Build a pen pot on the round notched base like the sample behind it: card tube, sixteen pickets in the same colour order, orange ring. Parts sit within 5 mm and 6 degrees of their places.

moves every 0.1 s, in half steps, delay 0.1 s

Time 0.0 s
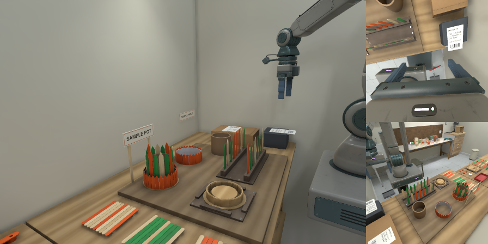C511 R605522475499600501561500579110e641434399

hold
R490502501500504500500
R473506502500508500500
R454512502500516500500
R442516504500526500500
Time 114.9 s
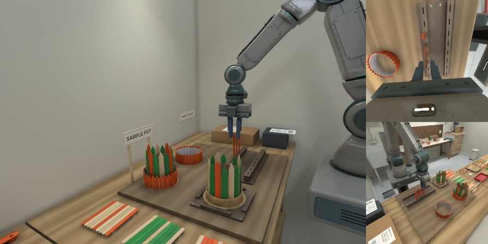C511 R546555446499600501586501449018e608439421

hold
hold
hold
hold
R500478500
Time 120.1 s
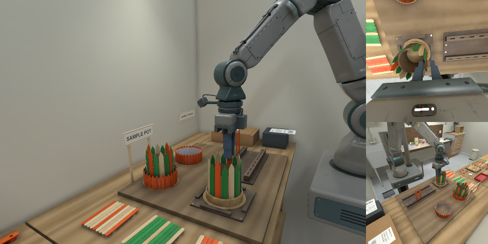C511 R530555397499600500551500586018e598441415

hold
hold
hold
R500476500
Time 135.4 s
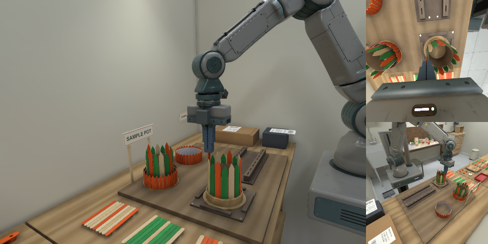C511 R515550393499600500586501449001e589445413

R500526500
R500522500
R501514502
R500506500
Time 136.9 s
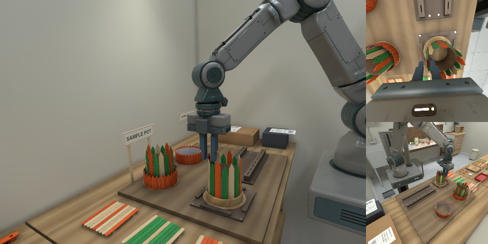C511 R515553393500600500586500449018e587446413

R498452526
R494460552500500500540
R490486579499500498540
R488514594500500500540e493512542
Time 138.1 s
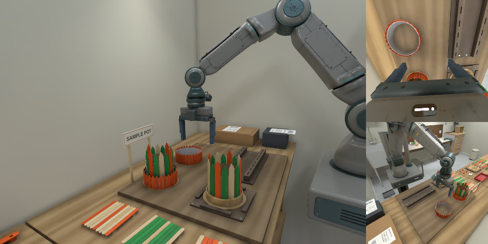C511 R509558446500600500586500449109e584454435

R488530599
R488532594503500501500e485538551
R491530576
R493526557
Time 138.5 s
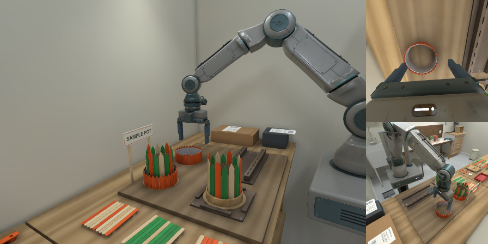C511 R507564466500600501586501449109e581462445

R495522535
R497518518
R500508506
hold
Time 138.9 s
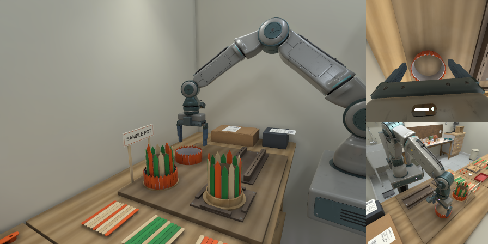C511 R506568471500600501586501449109e579465448

hold
R500500500
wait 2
R497506499500494500500
R496512499500488500500
R496518499500484500500
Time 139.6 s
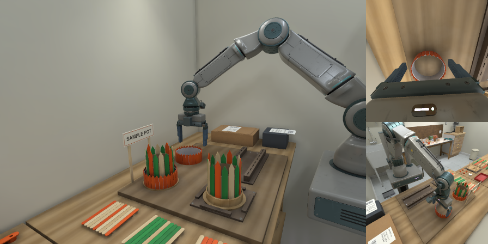C511 R506569470499600501587501451109e579466448

R495518497500484500500
R494514496500488500500
R494512494500492500500
R495510491
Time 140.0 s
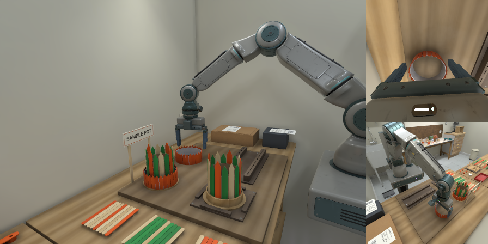C511 R505572470500600501592501460109e577468449

R494508489
hold
R499500498
hold
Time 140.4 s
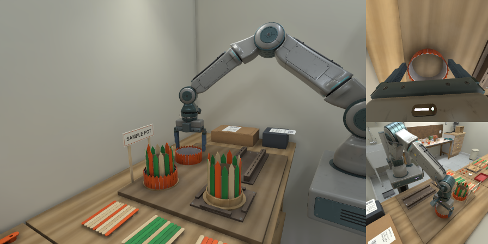C511 R504574468500600501592501461109e576468449

hold
hold
R500500500500500500495
hold
hold
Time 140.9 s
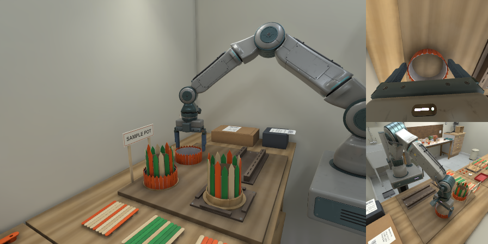C511 R504574468500600501592501461107e576468449

hold
R500500500500500500495
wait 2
R502478499
R501454497
R507432481500502500500
R513422462500504500500
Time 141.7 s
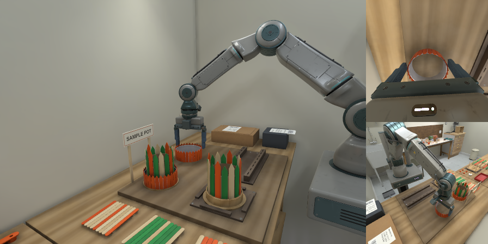C511 R504567468499600501592501461107e579464446

R518422439500504500500e536450463
R525430422500504500500
R529444413499504498500
R530450404497504499500
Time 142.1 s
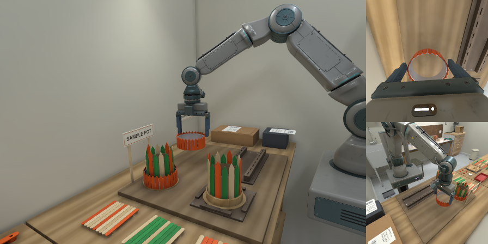C511 R508552454499600502591502458107e588453436

R529454402497504499500
R531454406500506500500
R532456404
R531458402500504500500
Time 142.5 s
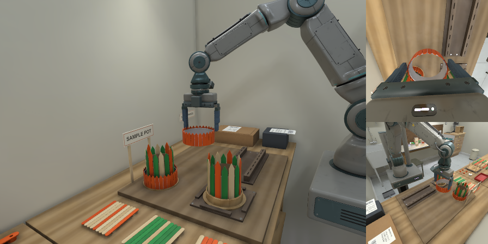C511 R515542433499600501589501455107e596444424

R531466402499504498500
R533476399499504498500
R534488397500504500500
R535496399498506501500
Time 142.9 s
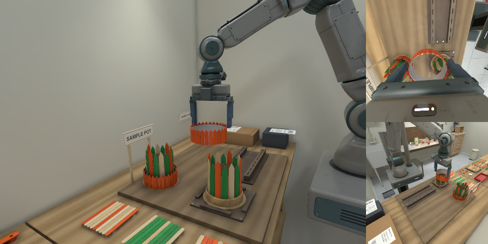C511 R522535411500600501588501452107e603439414

R529504415
R520510433
R513512456500502500500
R508510474
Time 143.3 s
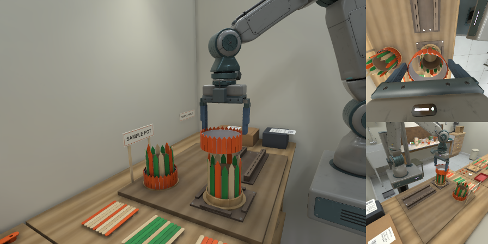C511 R527536394499600500587501450107e605438409

R503506491
hold
hold
hold
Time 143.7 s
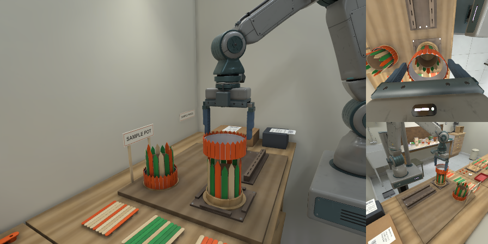C511 R528537392499600501586501449107e605438409

hold
R500512500e491504511
R500526500e485506513
R500538500
R499546498
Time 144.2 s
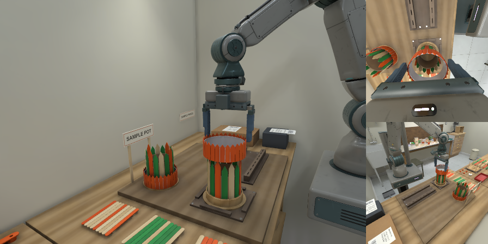C511 R528541392499600501586501449107e602439411

R500562500
R500576500
R500574500
R500562500
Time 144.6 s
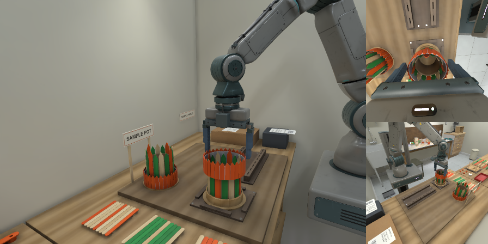C511 R528555392500600501586501449107e593443413

R500542500
R500526500
R500512500
hold
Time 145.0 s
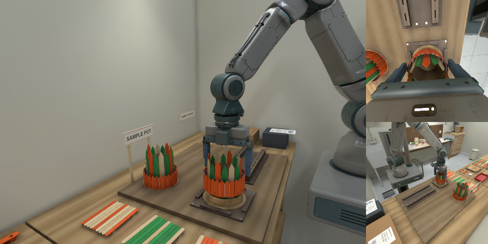C511 R528564392500600501586501449107e589445413

hold
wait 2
R503502501
R503506501
R503512501
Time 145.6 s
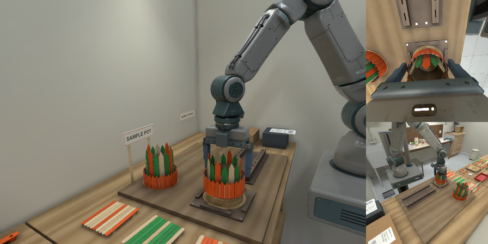C511 R528564392499600501586501449107e589445413

R500516500
R500520500
R500522500
R500518500
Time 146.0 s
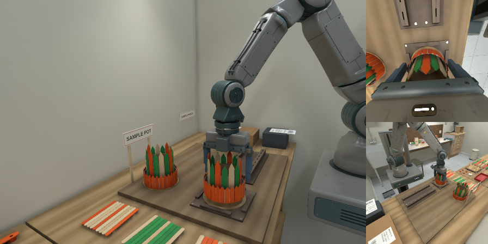C511 R528569392499600501586501449107e586447413

R500510500
R502506499
R502504499
R500502500
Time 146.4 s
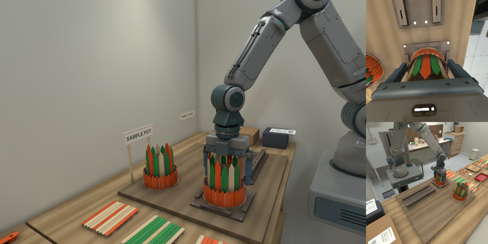C511 R528570392499600501586501449107e585448413

hold
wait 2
R500500500500500500510
hold
hold
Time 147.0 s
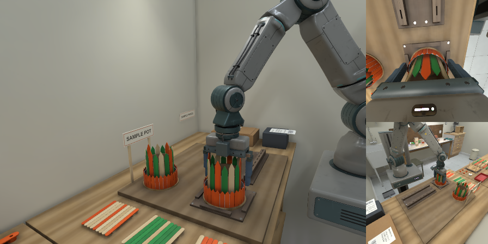C511 R528570392499600501586501449110e585448413

hold
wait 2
R503480503
R504458507
R504430505
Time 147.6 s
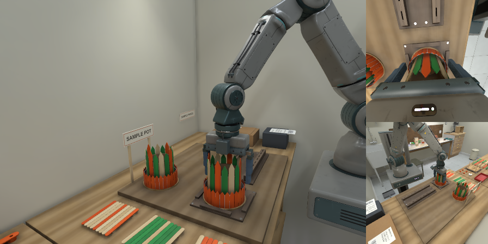C511 R528566393499600501586501449110e588446413

R501408502e558470498
R500394500
R503394501
R500410500
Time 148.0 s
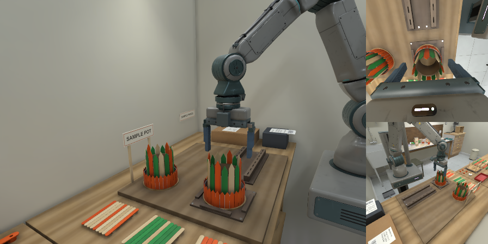C511 R529545393499600501586501449110e602439411

R500428500
R500452500
R500470500
hold
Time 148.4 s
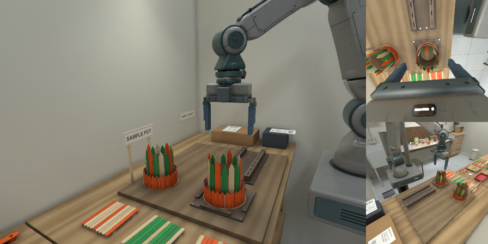C511 R529533393499600501586501449110e607437409

R500496500
hold
R500500500
hold
hold
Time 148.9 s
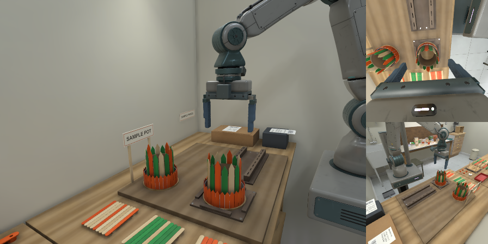C511 R529533393499600501586501449110e607437409

hold
hold
hold
hold
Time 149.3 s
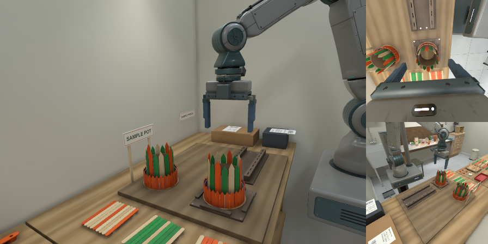C511 R528533393499600501586501449110e607437409

hold
hold
hold
hold
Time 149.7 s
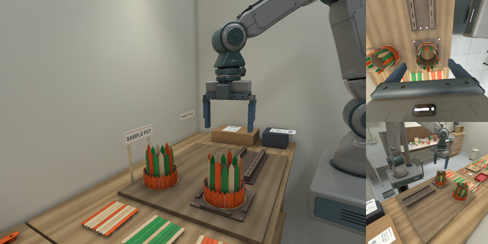C511 R528533393499600501586501449110e607437409

done
